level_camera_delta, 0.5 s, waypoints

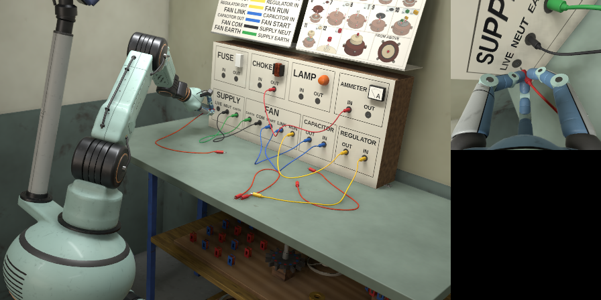R -26 539 1981, 62 50 61, -36 87 -34, 6, tips 0 -10 144, 11 4 146, -10 3 146. Base. Camera 630, 2 34 94, 100 -7 0

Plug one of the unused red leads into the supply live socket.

R510502512502501499494t500507496i483493491m517493490 B500500500
